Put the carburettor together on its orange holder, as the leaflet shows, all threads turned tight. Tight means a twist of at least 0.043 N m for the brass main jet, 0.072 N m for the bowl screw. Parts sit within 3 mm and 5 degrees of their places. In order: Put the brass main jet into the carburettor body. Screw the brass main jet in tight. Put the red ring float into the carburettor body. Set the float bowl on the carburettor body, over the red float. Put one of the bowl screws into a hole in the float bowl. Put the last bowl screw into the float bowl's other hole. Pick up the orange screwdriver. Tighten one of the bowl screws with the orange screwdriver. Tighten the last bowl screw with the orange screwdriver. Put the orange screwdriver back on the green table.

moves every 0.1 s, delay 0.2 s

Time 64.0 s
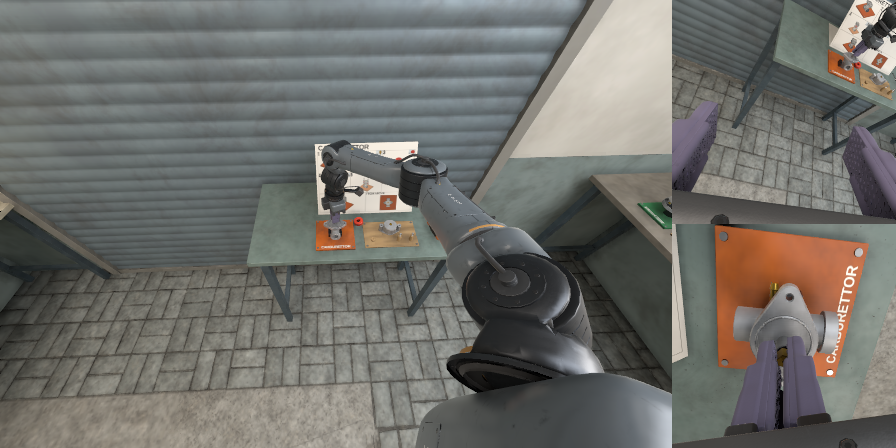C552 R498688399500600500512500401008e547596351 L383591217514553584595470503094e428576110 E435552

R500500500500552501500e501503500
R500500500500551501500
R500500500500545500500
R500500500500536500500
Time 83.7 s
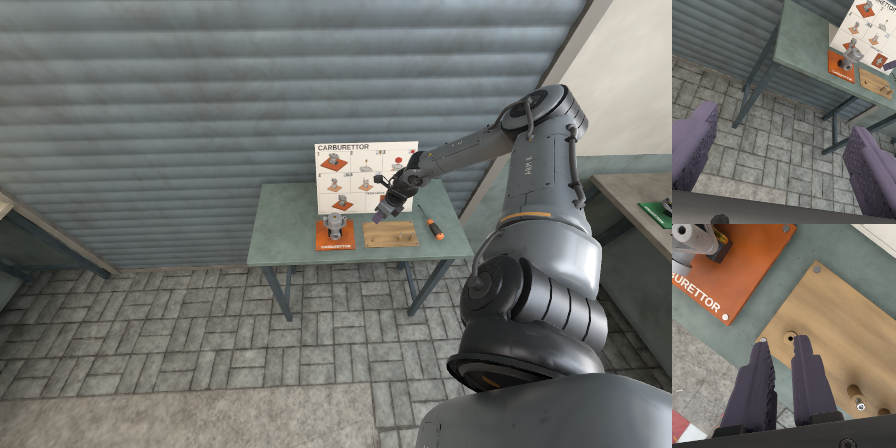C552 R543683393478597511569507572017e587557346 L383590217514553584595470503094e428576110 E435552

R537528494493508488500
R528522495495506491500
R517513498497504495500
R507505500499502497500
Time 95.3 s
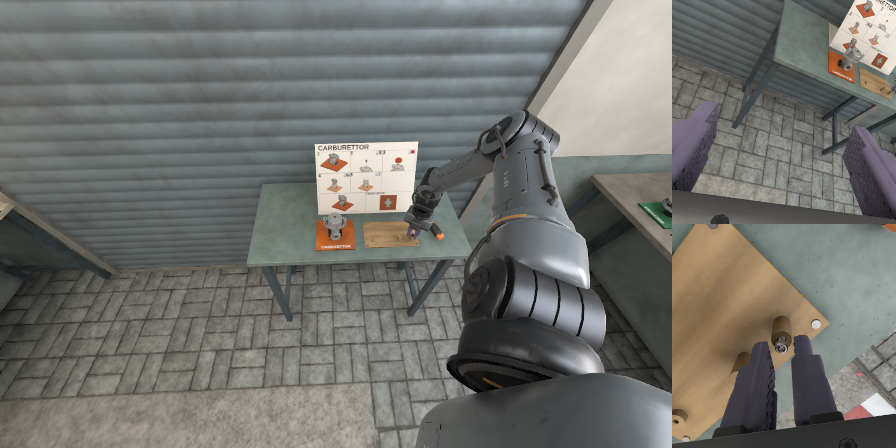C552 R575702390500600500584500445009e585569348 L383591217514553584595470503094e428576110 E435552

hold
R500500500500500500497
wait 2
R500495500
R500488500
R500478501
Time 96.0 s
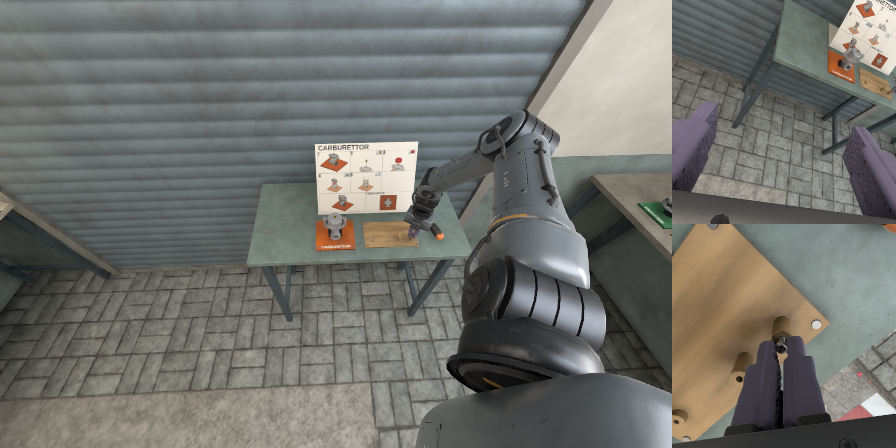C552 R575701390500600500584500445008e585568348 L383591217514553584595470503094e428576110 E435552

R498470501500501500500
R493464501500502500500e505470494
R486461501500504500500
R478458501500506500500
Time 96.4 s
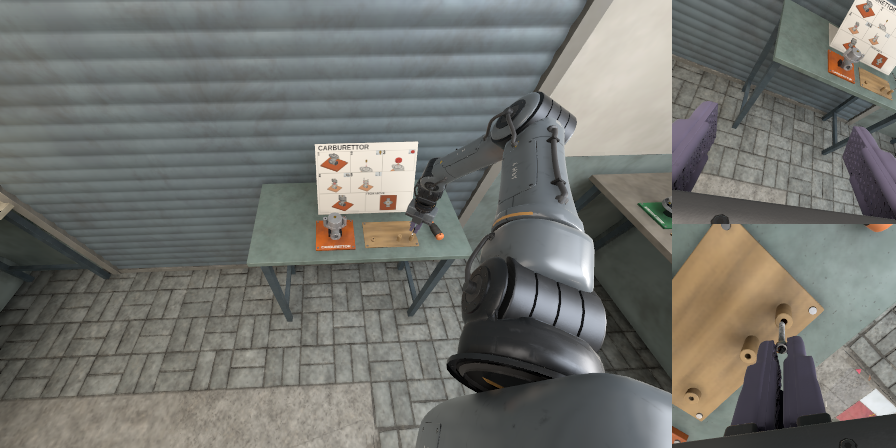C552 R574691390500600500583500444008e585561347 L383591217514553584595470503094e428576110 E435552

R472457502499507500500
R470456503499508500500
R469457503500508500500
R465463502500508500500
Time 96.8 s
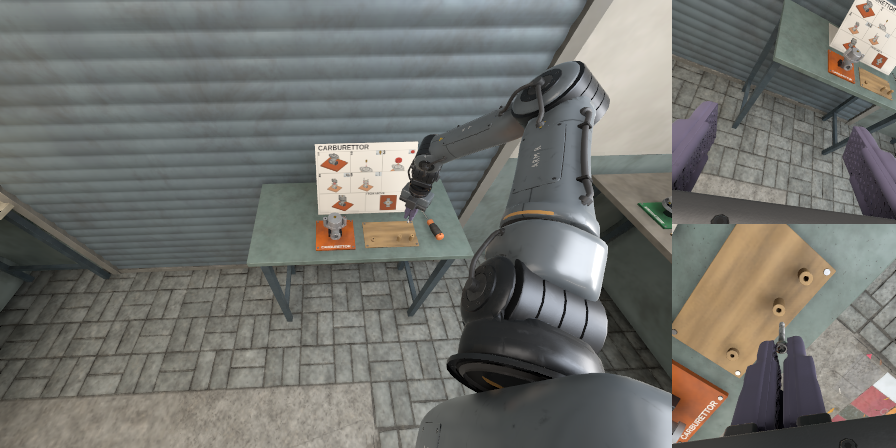C552 R562670391500600500576500435008e587546343 L383591217514553584595470503094e428576110 E435552

R461472502499508500500
R455483504499508500500
R451493504500508500500
R454499503500507500500
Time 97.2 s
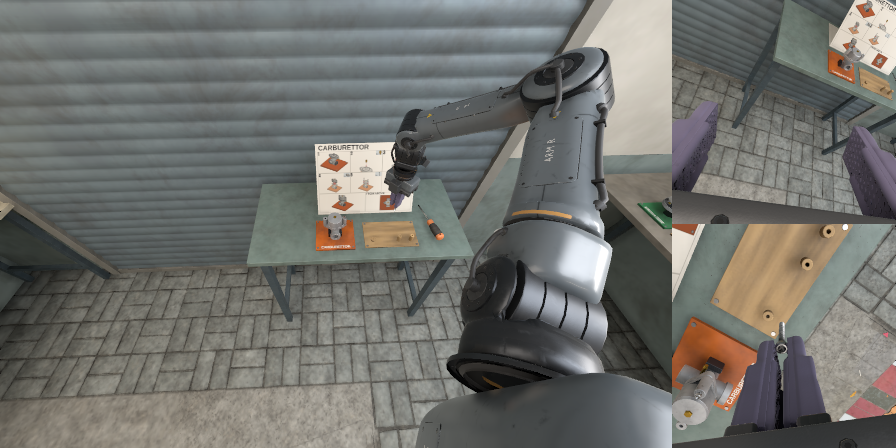C552 R548657392500600500569500428008e586543343 L383591217514553584595470503094e428576110 E435552

R460501503500506500500e492548512
R466501504500505500500e492562510
R478500502500504500500e494549506
R489501500e495526502
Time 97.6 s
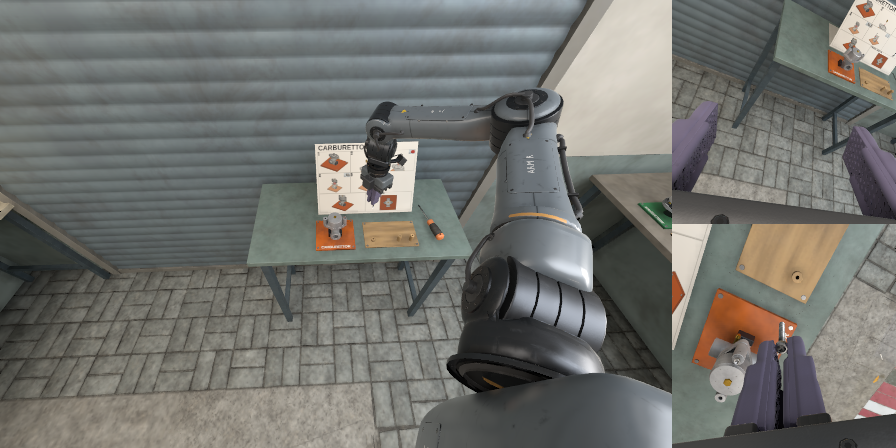C552 R529657394500600500561500421008e581559349 L383591217514553584595470503094e428576110 E435552

R489500501500501500500e493513502
R488500501e492506503
R490500500500501500500e493502503
R491499501e494500502
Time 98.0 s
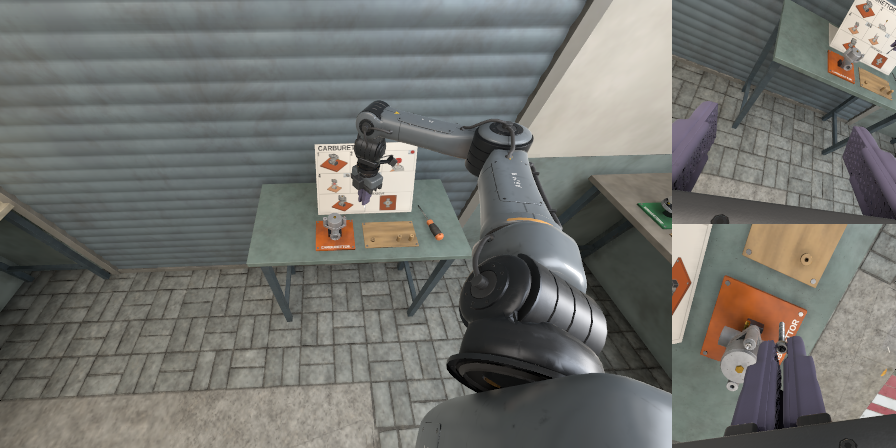C552 R522657395500600500558500419008e578574350 L383591217514553584595470503094e428576110 E435552

R491500501500502500500e493499503
R490500501e492499503
R491499501500501500500e493499502
R491500501500501500500e492499503
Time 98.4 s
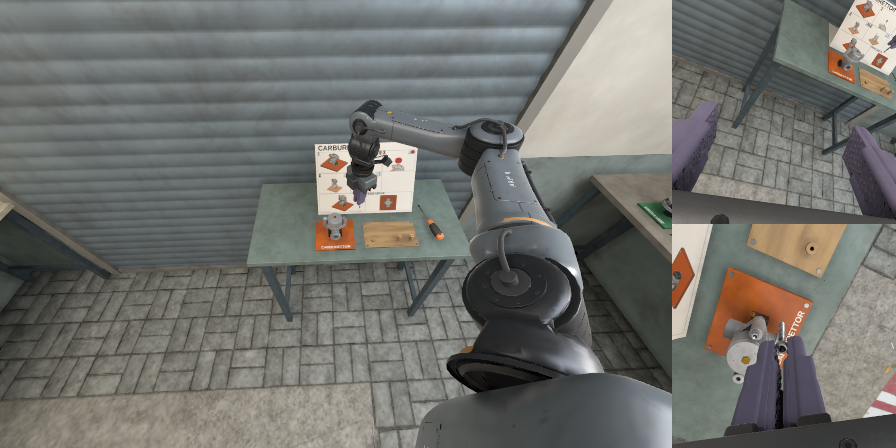C552 R518657395500600500557500418008e574574352 L383591217514553584595470503094e428576110 E435552

R491500501500502500500
R487501501500502500500
R474509502500504500500
R459517503500507500500
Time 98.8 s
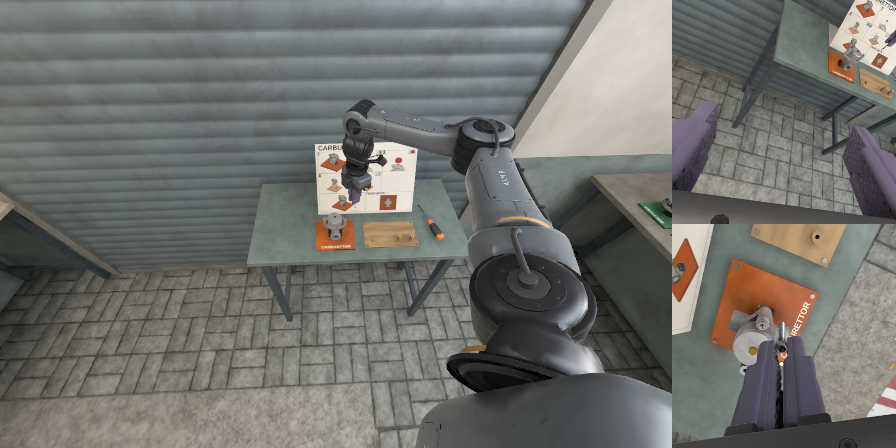C552 R513657396500600500555500416008e570575353 L383591217514553584595470503094e428576110 E435552

R453525503500508500500e453515503
R456529504500508500500e453513499
R465526504501507500500
R473520502501505500500
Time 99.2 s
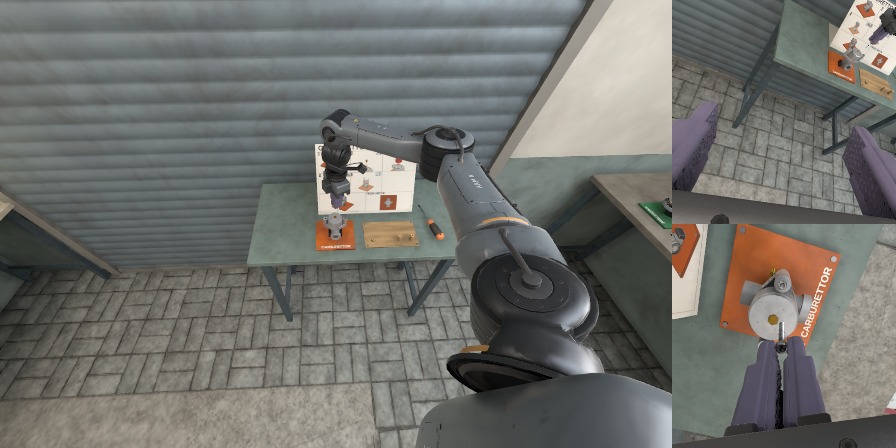C552 R497666397500600500546500411008e555580354 L383591217514553584595470503094e428576110 E435552

R485512501500503500500
R494505501
hold
hold
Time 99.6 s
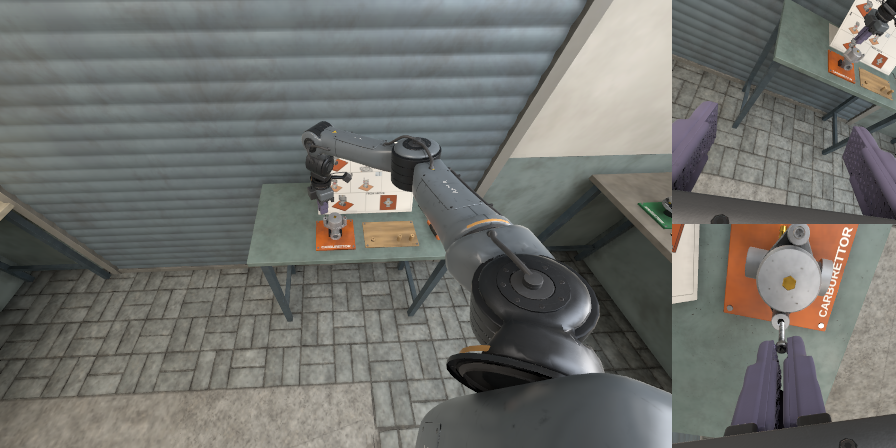C552 R487673398500600500540500408008e540585353 L383591217514553584595470503094e428576110 E435552

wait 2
R500501500
R500503500
R500505500
R500505500
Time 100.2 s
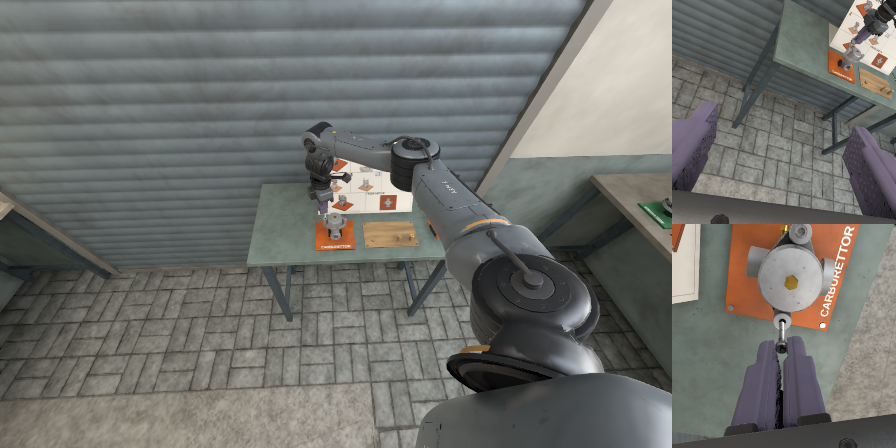C552 R487674398500600500540500408008e540585353 L383591217514553584595470503094e428576110 E435552

R500503500
hold
R500501500
hold
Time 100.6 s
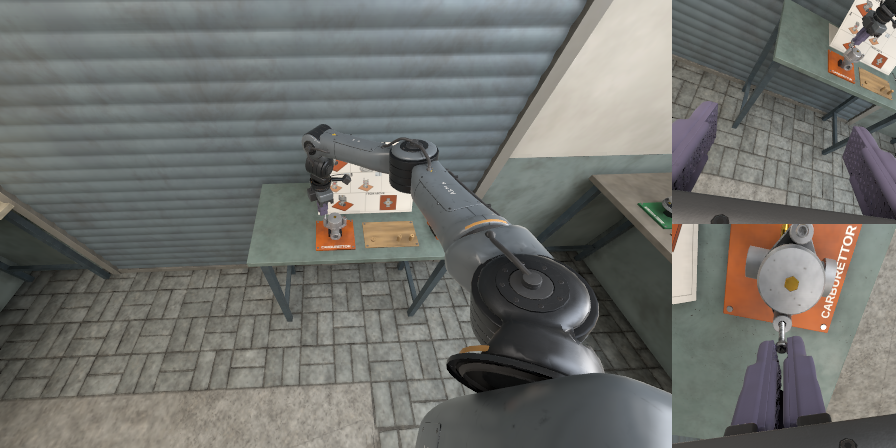C552 R487675398500600500540500408008e539585353 L383591217514553584595470503094e428576110 E435552

hold
R501502500
R501504500
R500508500500500501500
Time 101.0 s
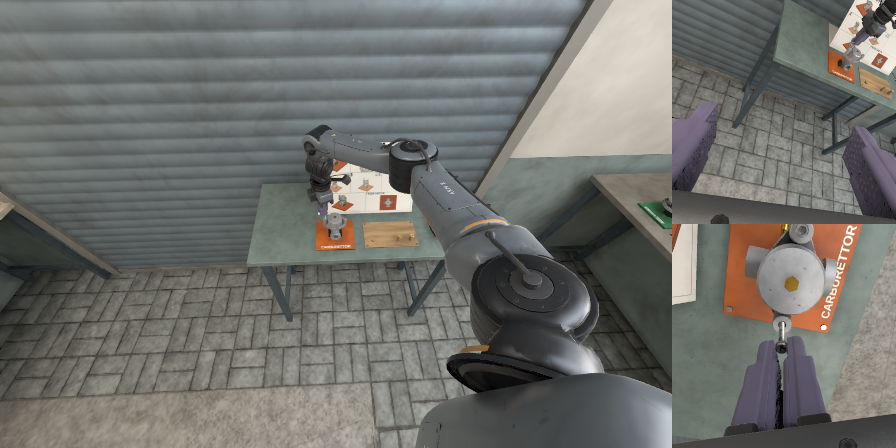C552 R487676398500600500540500408008e539586353 L383591217514553584595470503094e428576110 E435552

R499512500
R500513500
R500513500
R500510500
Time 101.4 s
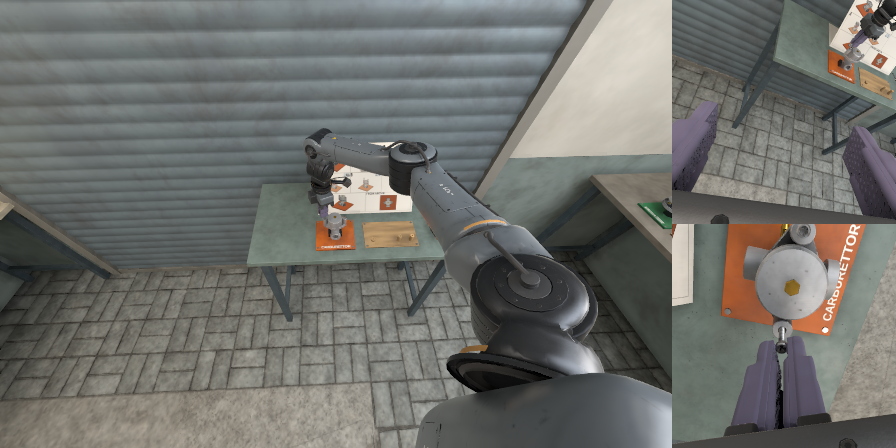C552 R487680398499600500540500408008e539588352 L383591217514553584595470503094e428576110 E435552

R500508500
R500505500
R500503500
hold
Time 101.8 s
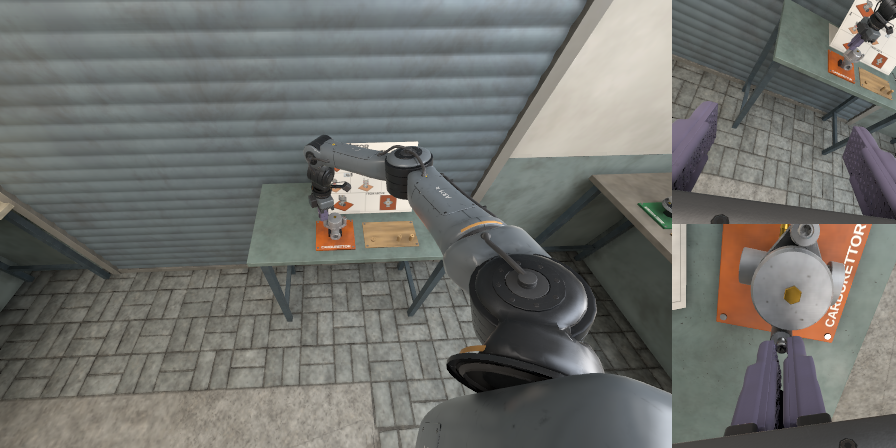C552 R487684398499600500540500408008e538589352 L383591217514553584595470503094e428576110 E435552

hold
R500501500500500500509
hold
hold
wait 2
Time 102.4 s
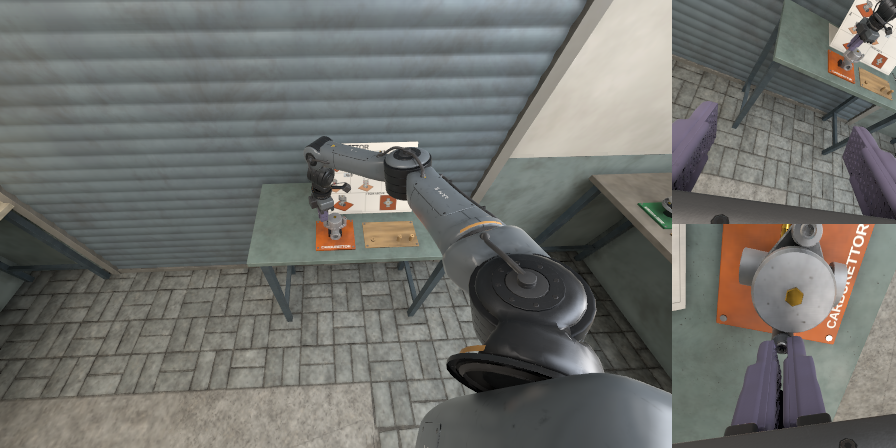C552 R487684398499600500540500408009e537590352 L383591217514553584595470503094e428576110 E435552

hold
R500499500
R502496500
R507493500502498500539
R519492500505493501500
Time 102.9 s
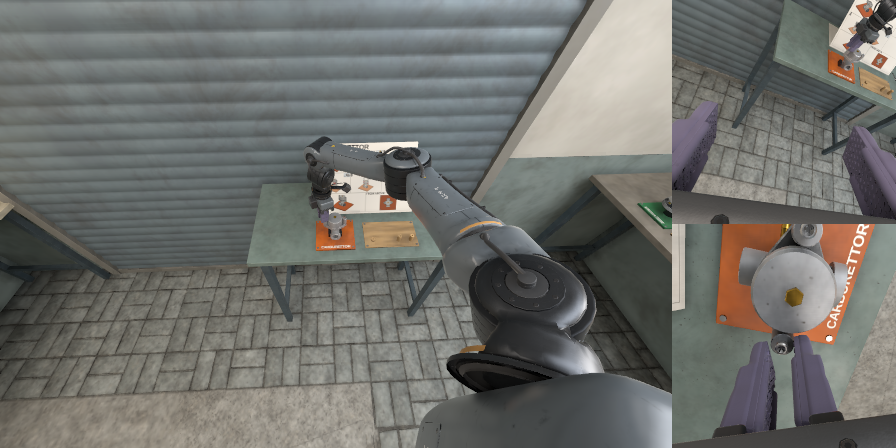C552 R487684398499600500540500408017e538589352 L383591217514553584595470503094e428576110 E435552

R532494500508489502500
R543497500511486502500
R549499499513484502500
R551501498513483501500
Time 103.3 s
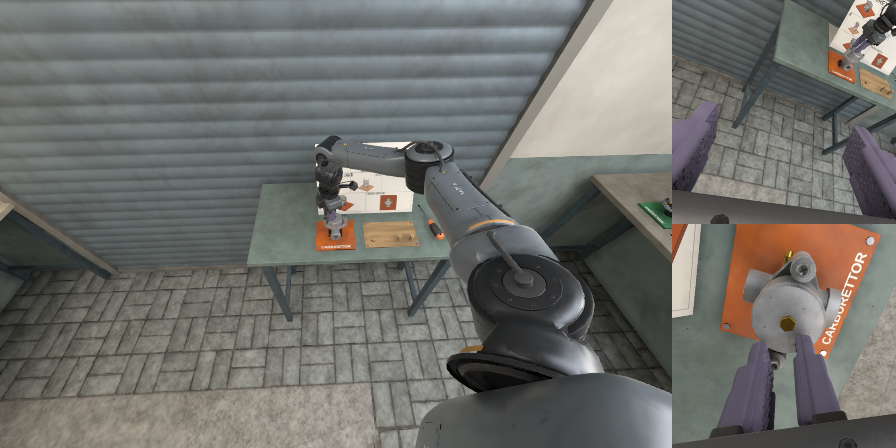C552 R498681398497600509551509414034e559584353 L383591217514553584595470503094e428576110 E435552

R551502498513483500500
R550504498514483499500
R551507498514483498500
R551508499514483498500
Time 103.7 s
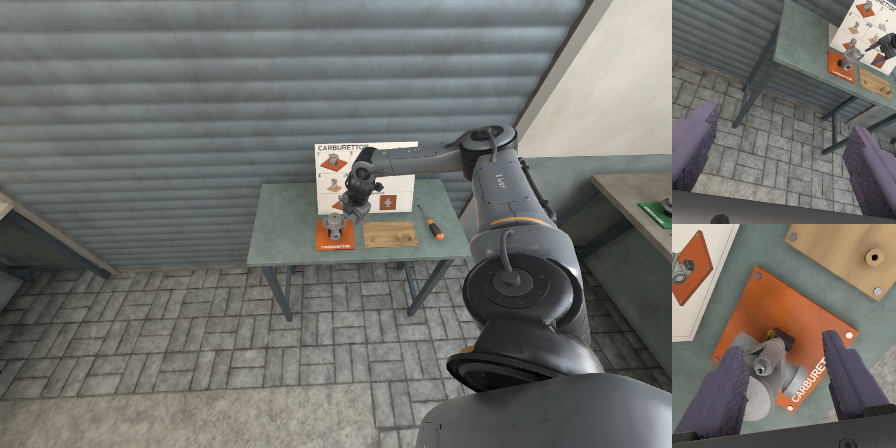C552 R517682398493596526568524431056e578575350 L383591217514553584595470503094e428576110 E435552

R551508499515484497500
R551508499516485496500e520483488
R550507499516485496500e514488491
R550507499516485495500
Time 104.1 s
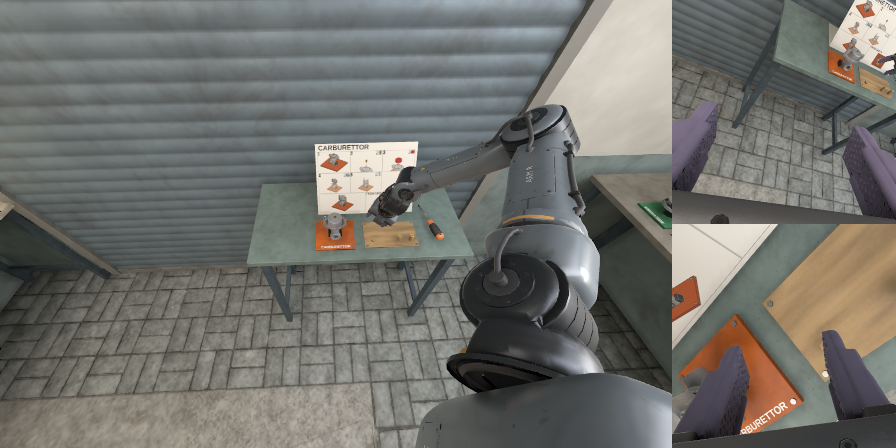C552 R543685396488588546586533460056e593562343 L383591217514553584595470503094e428576110 E435552

R551507500516486494500
R551507500516487493500
R550508499517487492500
R549510499517487492500
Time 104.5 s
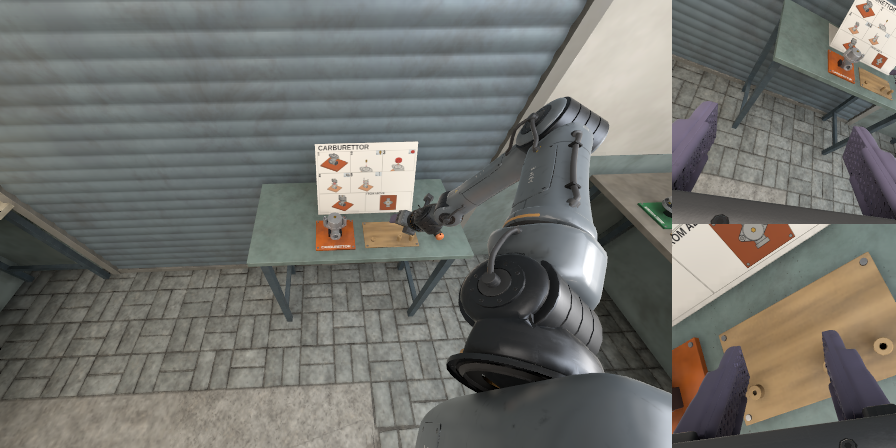C552 R566689396484576563595530488056e594562343 L383591217514553584595470503094e428576110 E435552

R549512499517488492500
R548513499518489491500
R546514498517490491500e493560494
R539512498515492492500e501553487
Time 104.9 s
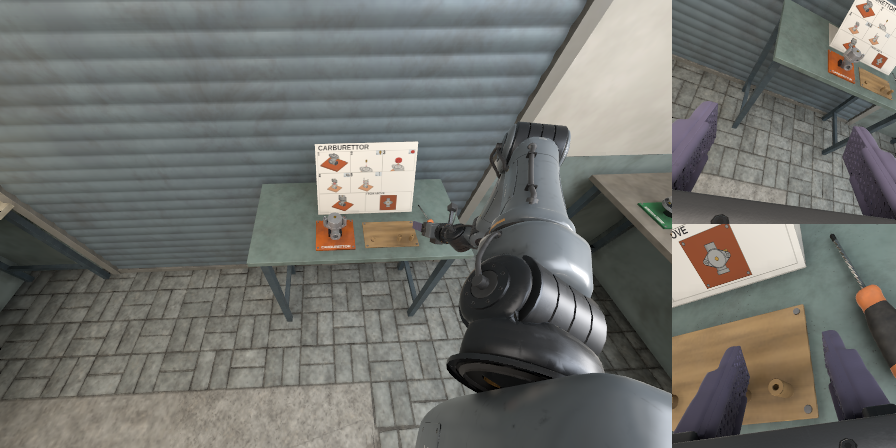C552 R588693395480561576598516513056e588580346 L383591217514553584595470503094e428576110 E435552

R533509498512495493500e506542484
R518505499507497497500
R507502500503499499500
hold
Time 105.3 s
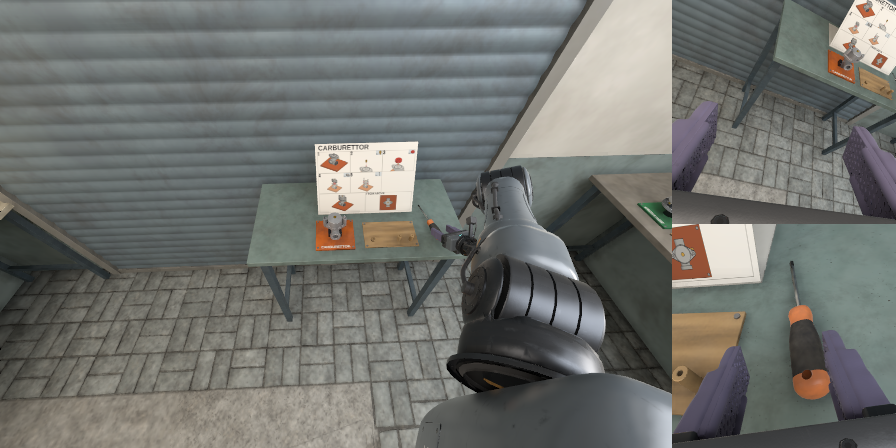C552 R604698393477548585597501526056e589598340 L383591217514553584595470503094e428576110 E435552

hold
hold
hold
R499503505
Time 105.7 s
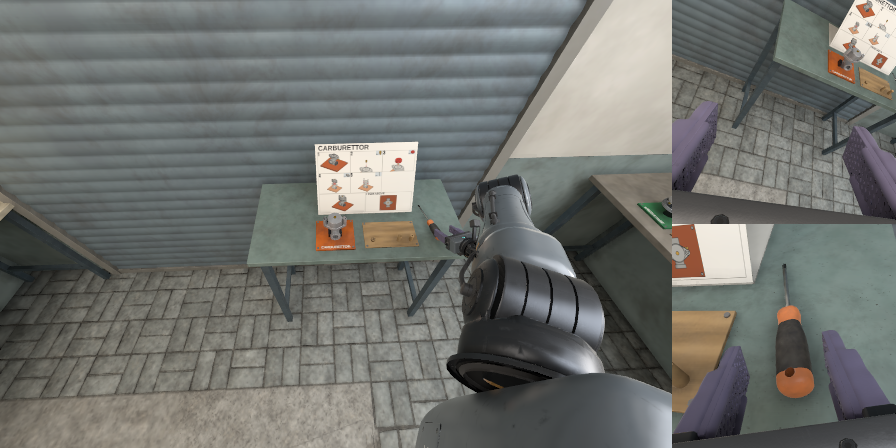C552 R605699393477547585597500526056e589599340 L383591217514553584595470503094e428576110 E435552

R498508510501501500500
R497514515500502500500
R497519517500503500500
R497520516
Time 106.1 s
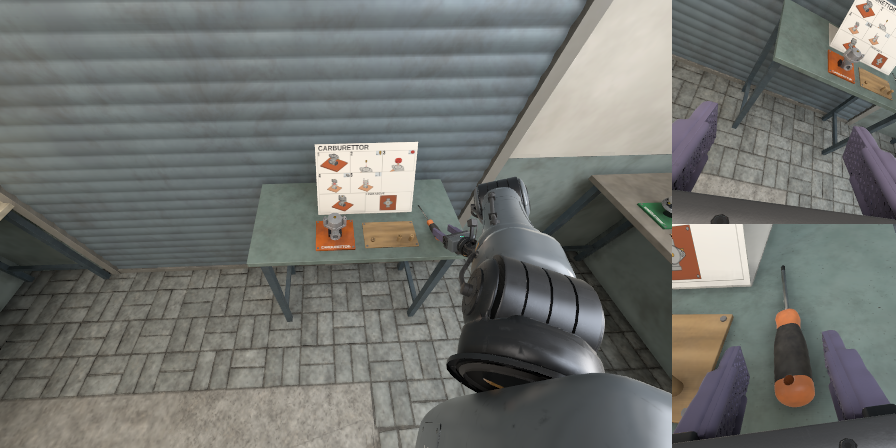C552 R605701396478546586597500525056e589600339 L383591217514553584595470503094e428576110 E435552

R497520510
R499514505
R500507502
R500503501
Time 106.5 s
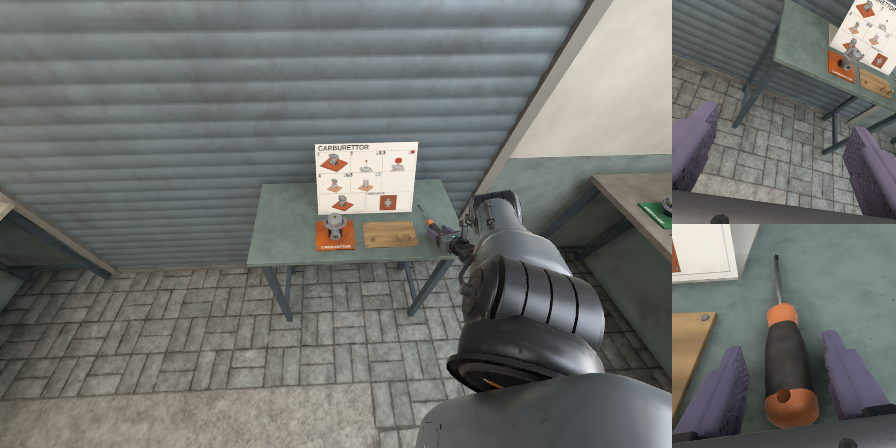C552 R603710402479546586597500523056e588608336 L383591217514553584595470503094e428576110 E435552

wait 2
R500500500500500500460
R500500500500500500460
R500500500500500500460
hold
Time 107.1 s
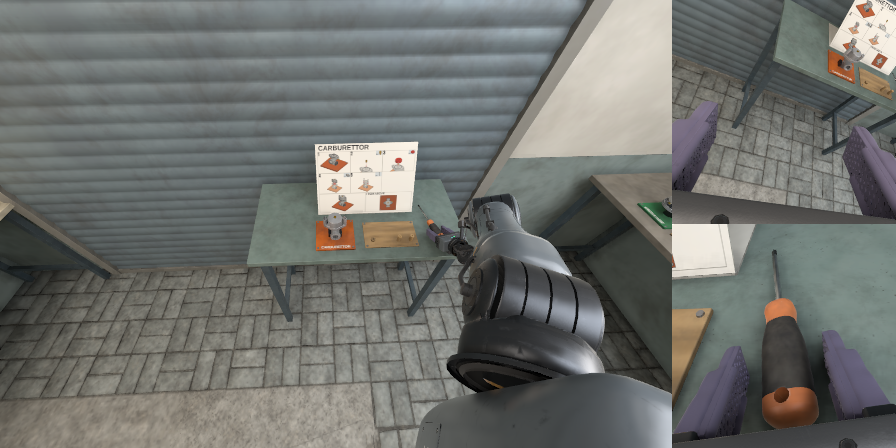C552 R603711403480546586597500523056e587609336 L383591217514553584595470503094e428576110 E435552

hold
R500500500500500500460
hold
hold
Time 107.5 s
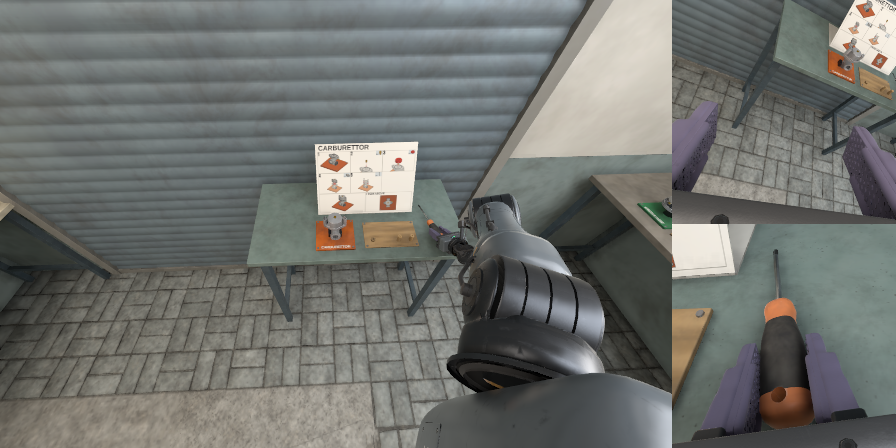C552 R603711403480546586597500523033e587609336 L383591217514553584595470503094e428576110 E435552

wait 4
R501497497500500500507
R502493492
R504486487500500499500
R505481482499500498500
R504478483496497494500
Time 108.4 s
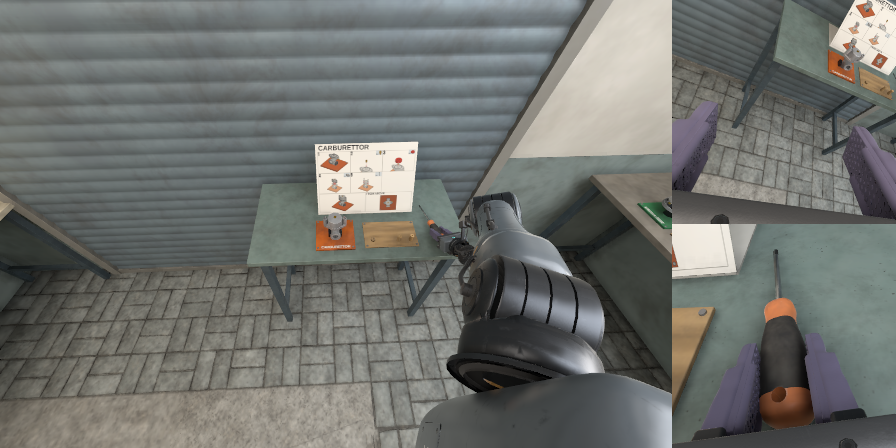C552 R604709401480547586597500523033e588607337 L383591217514553584595470503094e428576110 E435552

R502475487493492487500
R500472493488486479500
R498470496484482474500
R498469497482478472500
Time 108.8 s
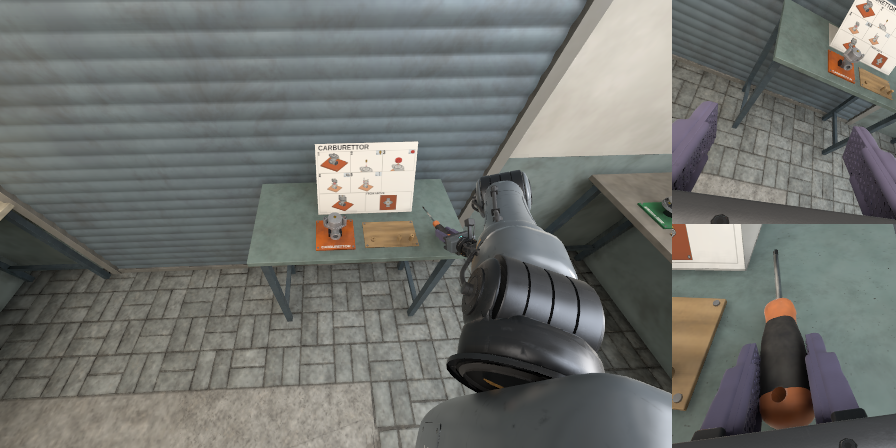C552 R605700394481554582596491528033e589594342 L383591217514553584595470503094e428576110 E435552

R497468496480475473500
R495468497479473476500
R494468499479472478500
R492469499478470480500
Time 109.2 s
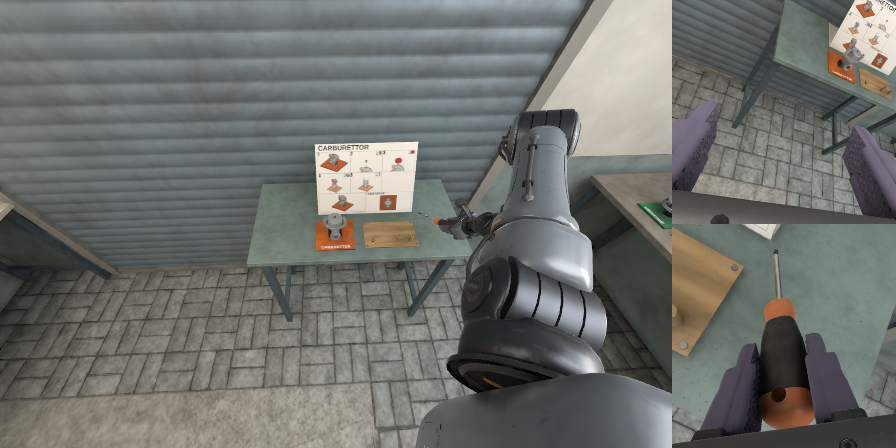C552 R604685392486583555568468566033e590553343 L383591217514553584595470503094e428576110 E435552

R490471500478469483500
R488481502479470486500
R486492502480474490500
R483500501485482494500
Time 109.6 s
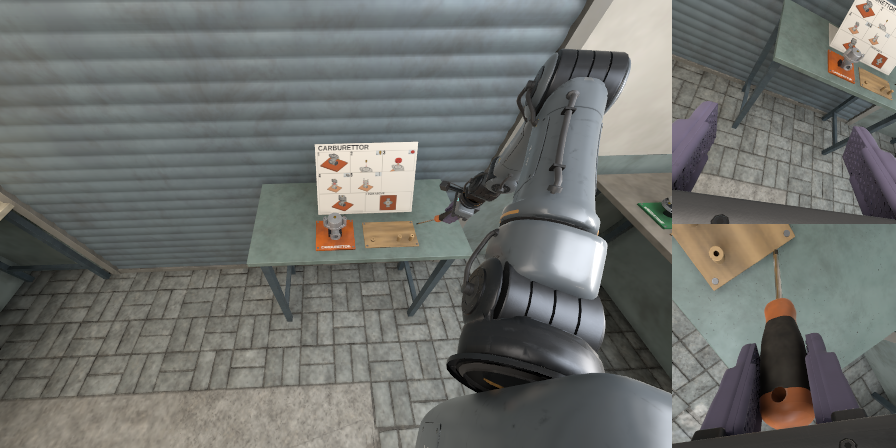C552 R600674391493597525529478593033e585540342 L383591217514553584595470503094e428576110 E435552

R481503500492489497500
R479502499497495498500
R477499499
R476497499499500501507
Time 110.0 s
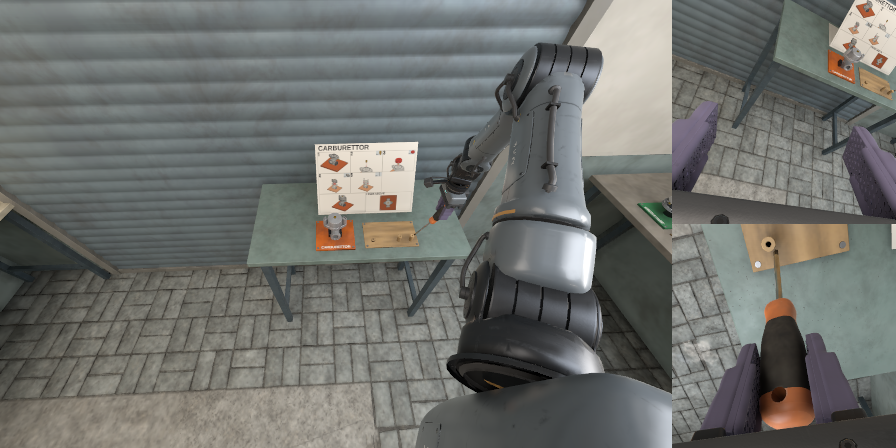C552 R592673392500600501498499600034e577541346 L383591217514553584595470503094e428576110 E435552

R477498499
R481498499
R484499499
R490499500
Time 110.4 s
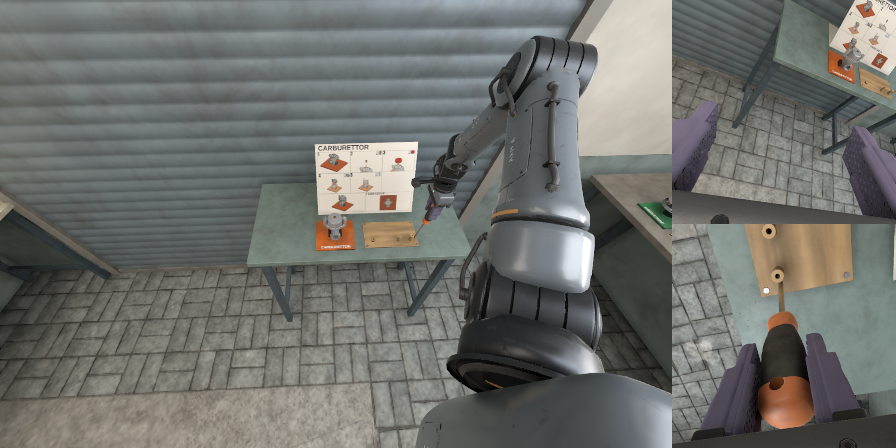C552 R582672392500600500497500600034e574539346 L383591217514553584595470503094e428576110 E435552

R495500500
R498500500
hold
hold
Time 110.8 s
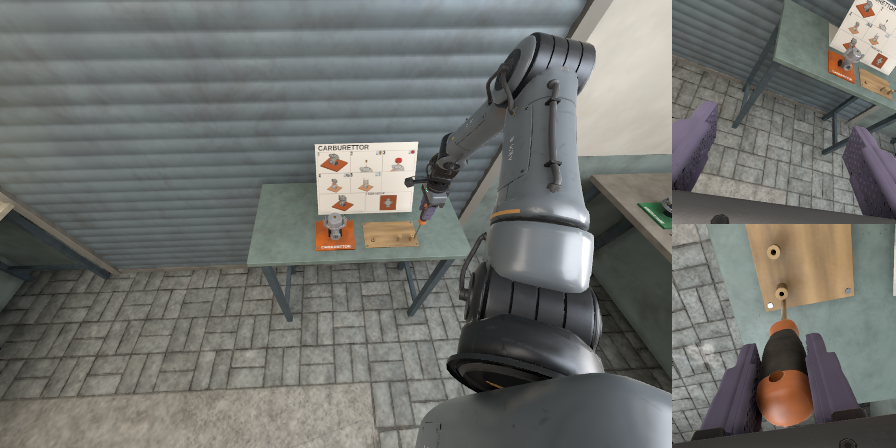C552 R579671392500600500498500600034e574539346 L383591217514553584595470503094e428576110 E435552

R500495500500500501490
R501489500
R497481501500498500500
R491475501500496499500
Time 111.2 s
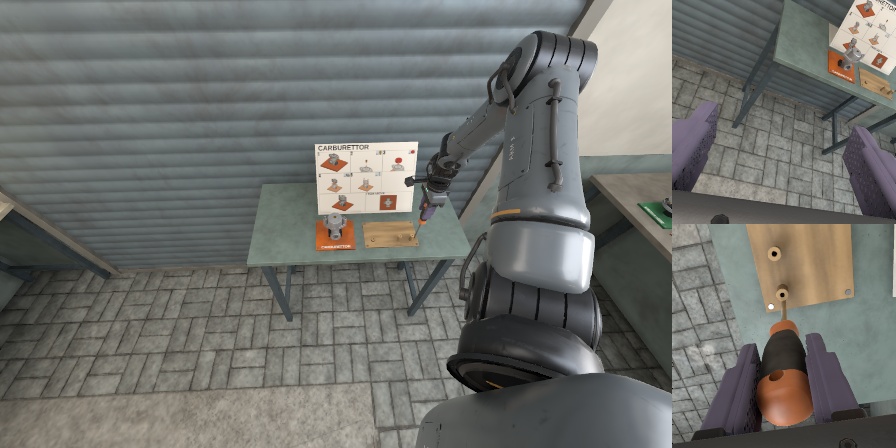C552 R579669392499600500498500600034e574537345 L383591217514553584595470503094e428576110 E435552

R478472503500493500500
R466472504500490500500
R459474504500488500500
R455477504500488500500
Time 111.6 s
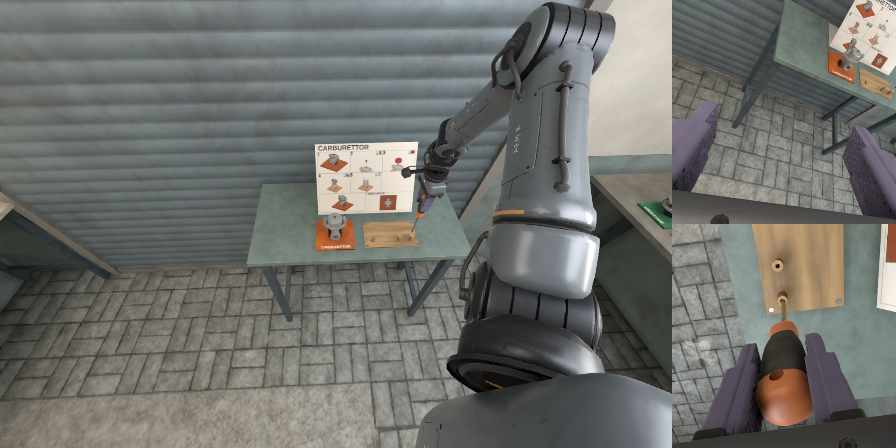C552 R570658393500600501487499599033e568528342 L383591217514553584595470503094e428576110 E435552

R453480504500488500500
R452482505500487500500
R452483505499487500500
R452483505500488500500
